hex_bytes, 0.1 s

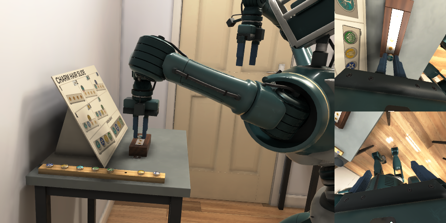R 278 51 1032, 0 100 0, 58 0 81, 110. L -71 308 941, -1 100 0, 100 1 -9, 18. Base. Camera 1178, 1 23 97, 100 -7 0

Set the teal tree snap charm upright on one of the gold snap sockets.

80080080080080080000082480180C80B7F97D5FFF800800800
